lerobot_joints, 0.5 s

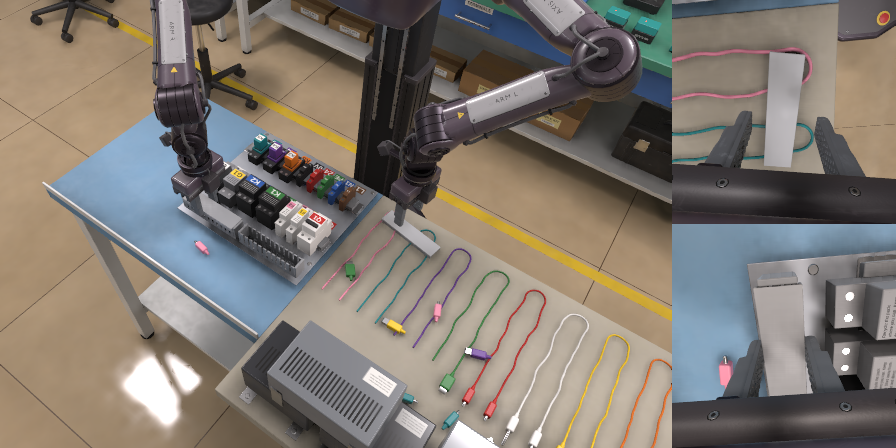R joints 74 17 -107 62 -64 -3 46, 539 -115 854, 0 0 -100, -100 0 0, 36. L joints 79 67 -123 121 -53 -25 -143, 296 271 869, 0 0 -100, -98 18 0, 57. Torso joints 848. Base. Camera 1030 536 1813, -51 -32 -80, -57 82 4
{"right_j1.pos": 74.5, "right_j2.pos": 17.2, "right_j3.pos": -106.9, "right_j4.pos": 61.8, "right_j5.pos": -64.1, "right_j6.pos": -3.3, "right_j7.pos": 46.1, "right_grip.pos": 33, "left_j1.pos": 78.9, "left_j2.pos": 66.8, "left_j3.pos": -123.3, "left_j4.pos": 121.0, "left_j5.pos": -52.7, "left_j6.pos": -25.0, "left_j7.pos": -143.1, "left_grip.pos": 52, "t1.pos": 847.6, "forward.pos": 0.0, "left.pos": 0.0, "turn_left.pos": 0.0}

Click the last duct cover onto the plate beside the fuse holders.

{"right_j1.pos": 74.7, "right_j2.pos": 17.2, "right_j3.pos": -106.8, "right_j4.pos": 61.8, "right_j5.pos": -64.3, "right_j6.pos": -3.1, "right_j7.pos": 46.1, "right_grip.pos": 45, "left_j1.pos": 71.9, "left_j2.pos": 61.4, "left_j3.pos": -124.7, "left_j4.pos": 112.6, "left_j5.pos": -43.8, "left_j6.pos": -25.8, "left_j7.pos": -147.3, "left_grip.pos": 52, "t1.pos": 847.9, "forward.pos": -0.1, "left.pos": -0.1, "turn_left.pos": 0.0}
